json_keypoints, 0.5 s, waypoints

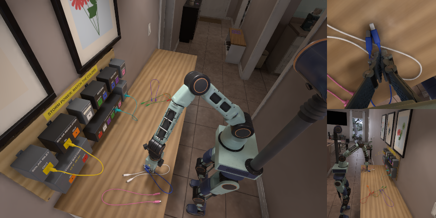R 440 215 27, 5 -1 -100, -32 -95 -1, 1. Base. Camera 335 625 992, 13 -69 -71, -97 -25 7
{"arm": {"points": [434.2, 215.9, 146.8, 443.5, 224.6, 27.0, 436.7, 204.6, 26.9]}, "base": [0.0, 0.0, 0.000]}

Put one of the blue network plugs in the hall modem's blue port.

{"arm": {"points": [446.1, 174.2, 171.2, 456.5, 181.1, 51.5, 447.9, 163.0, 51.4]}, "base": [0.1, 0.0, 0.000]}
